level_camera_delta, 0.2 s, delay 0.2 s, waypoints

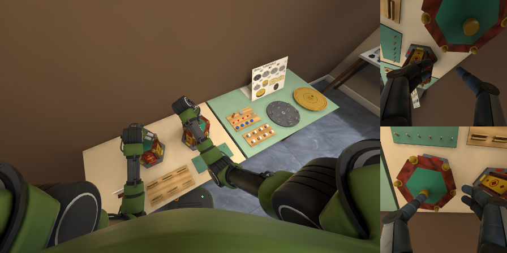R 13 729 438, -3 100 -2, -81 -4 -58, 69, tips 0 -43 146, 12 42 147, -12 42 147. L -243 724 367, 26 91 34, -80 0 60, 46, tips 0 32 146, 12 -31 146, -12 -31 147. Base. Head -3 60. Camera 1823, 0 87 50, 100 0 0

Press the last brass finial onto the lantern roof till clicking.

R530500390501466498501t500499500i500501500m500501500 L499500500500500501501t500500500i500500500m500499500 B500500500 E500499
